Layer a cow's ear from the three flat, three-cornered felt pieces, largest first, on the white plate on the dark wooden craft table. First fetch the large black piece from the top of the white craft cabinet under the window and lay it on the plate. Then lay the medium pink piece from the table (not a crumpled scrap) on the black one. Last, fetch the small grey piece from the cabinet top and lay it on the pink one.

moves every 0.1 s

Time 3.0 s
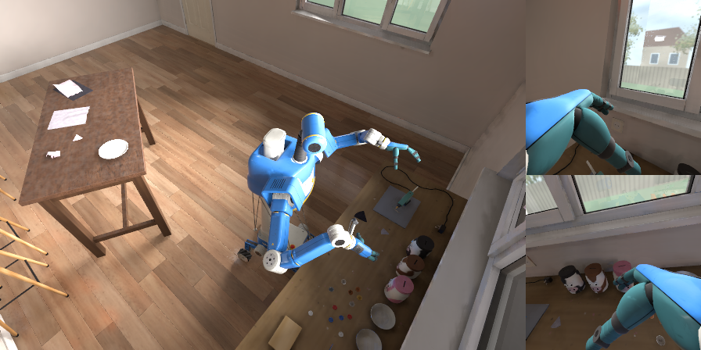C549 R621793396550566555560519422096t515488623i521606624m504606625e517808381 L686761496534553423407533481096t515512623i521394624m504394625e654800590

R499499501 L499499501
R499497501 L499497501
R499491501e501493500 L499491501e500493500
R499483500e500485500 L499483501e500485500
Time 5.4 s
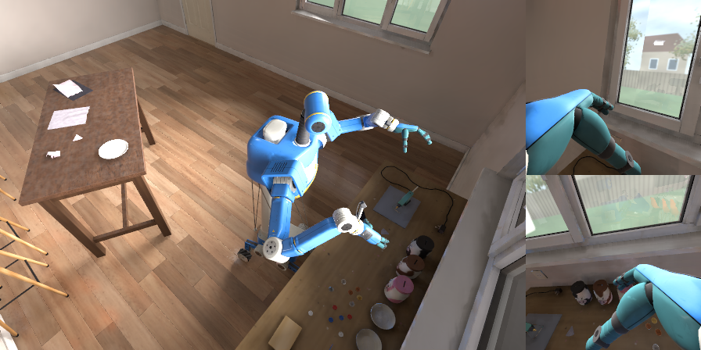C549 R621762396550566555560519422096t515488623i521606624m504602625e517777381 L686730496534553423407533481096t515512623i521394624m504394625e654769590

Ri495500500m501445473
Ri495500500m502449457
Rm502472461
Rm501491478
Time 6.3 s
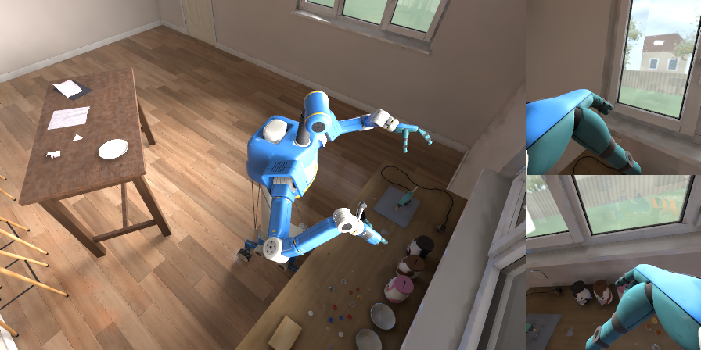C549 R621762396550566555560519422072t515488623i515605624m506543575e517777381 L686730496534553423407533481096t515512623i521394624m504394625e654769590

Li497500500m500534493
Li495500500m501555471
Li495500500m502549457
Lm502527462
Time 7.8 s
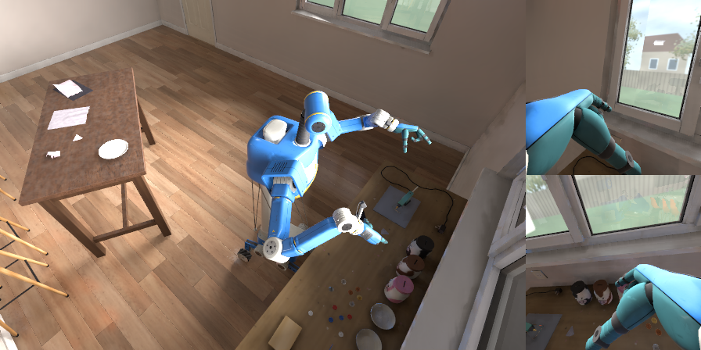C549 R621762396550567555560519422070t515488623i515604624m506543575e517777381 L687731496534553423407533481070t515512623i515396624m506457574e654769591

R503510517497498501500t500512501 L503513496502499502500t500488501
R504516524496497502500t500513501i500487500 L505520494503498504500t500487501i500513500
R505520529495497502500i500491499 L506525493504498505500i500509499
R506522532494497502500i500489500 L507528493505499505500i500511500
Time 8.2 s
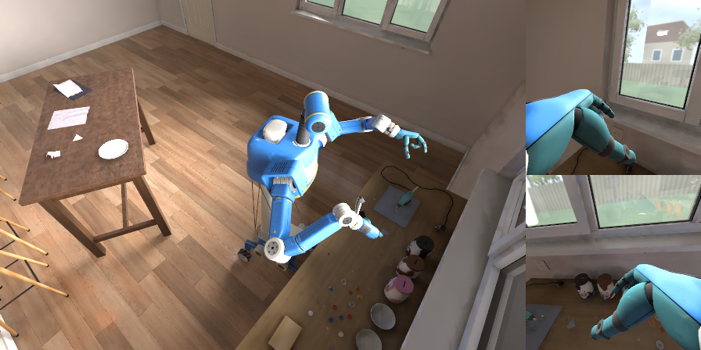C549 R623770407546571552563515424045t515504626i515584625m506543575e518779381 L689740493533559426406528481045t515496626i515416625m506457574e654772589

R506522534494496502500t500503498i500488500 L506529493505499505500t500497498i500512500
R506522535494496502500t500507499i500488500e514509501 L505530493505498505500t500493499i500512500
R506523534494496502500t500510500i500489500e518510502 L504530493504498505500t500490500i500512500
R506523534494496502500t500511500i500495500e520510502 L503530493504498505500t500489500i500511500
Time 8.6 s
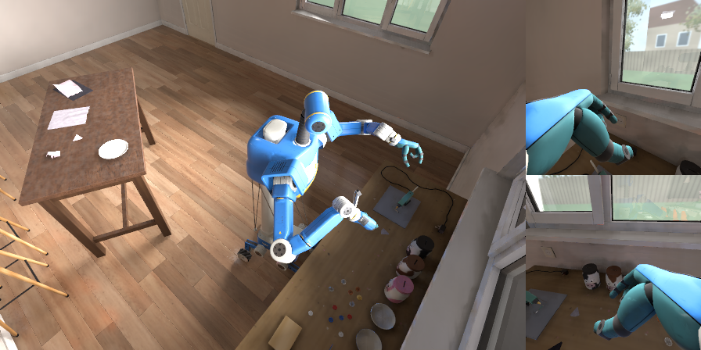C549 R626781421541577548567510426030t515511625i515570626m506543574e524782381 L692754490529566431404522480030t515489625i515430626m506457574e654775587

R506522534494496502500t500511500i500496500 L502530493505498505500t500489500i500505500
R506522535494496502500t500510500 L501531494505499505500t500490500i500504500
R506523533494496502500t500499500 L500530495504499505500t500489500
R506523534494496502500t500508498i501489497m500500498 L499530495504498505500t500495500e499508496
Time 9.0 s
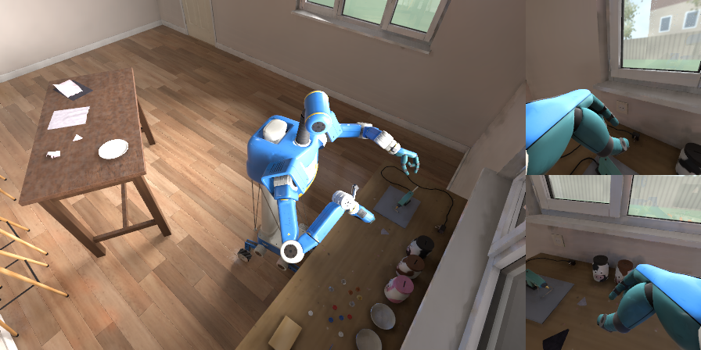C549 R629792435536583543571506430021t515519625i515568625m506543574e534786383 L692768487525573436403516479015t515476625i515435626m506457574e654780585

R506523534494496502500t500505500i499500500m500501500 L499530496505498505500t500491498i501511497m500500499
R506523533494496502500t500505500 L498531497505498505500t500495500i500501500m500499500
R506524533494496502500t500501500i500502501m500500501 L497531497505498505500t500492498i501506498m500500499
R506526532495497502500t500501500i500502500e527518516 L496531497505498505500t501486496i502511496m500500497
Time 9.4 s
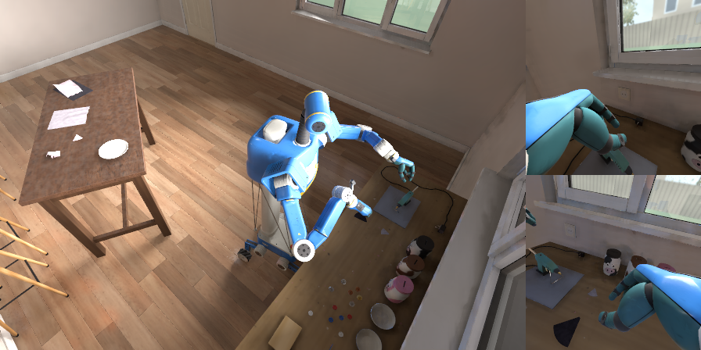C549 R631803450531587537575502434015t516525624i515566625m506544574e546791387 L692783486521579443403510477004t516468623i516442624m506457573e653784583

R506528527496497501500i500501500e519518516 L495530497505499505500t499500501i499496501m500500501
R505532522497498501500e511518515 L494530498505499505500
R505534518497498501500e505518513 L493530499505498505500m500500502
R505535512 L492528499504498505500t500503500
